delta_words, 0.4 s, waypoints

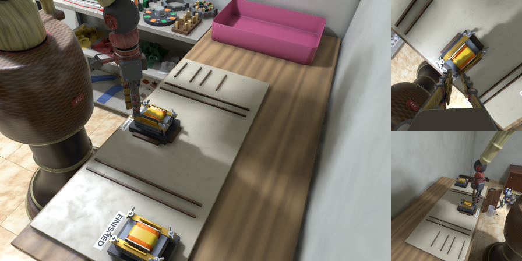R -158 581 653, 0 100 0, 39 0 -92, 24. Base. Camera 692, 3 72 69, 100 -4 0

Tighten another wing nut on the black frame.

R right 1 down 8 near 1 ccw 5 B500500501
